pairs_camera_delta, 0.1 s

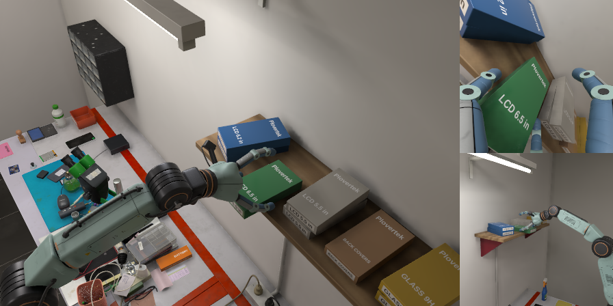R 68 60 975, 75 -3 66, 66 5 -75, 126, tips 0 -70 147, 62 36 147, -61 35 147. Camera 2267, 0 -75 -67

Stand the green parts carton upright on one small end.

position x=+24 y=-10 z=+12 rotation rx=+0.1 ry=+0.1 rz=-0.1 grip=+1 thumb thumb_x=+0 thumb_y=+0 thumb_z=+0 index index_x=+0 index_y=+0 index_z=+1 middle middle_x=+0 middle_y=+0 middle_z=+0
